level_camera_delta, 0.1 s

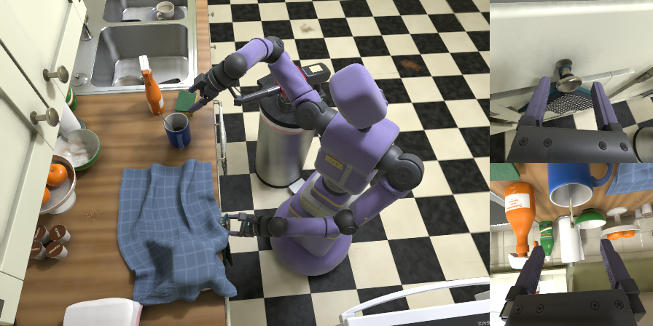R -138 770 680, -72 70 -5, 7 0 -100, 68. L -27 1122 421, -87 44 20, 22 0 97, 49. Camera 1155, 2 86 51, 100 -2 0

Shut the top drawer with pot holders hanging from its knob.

R500500500500500500501 L529494503500500501504
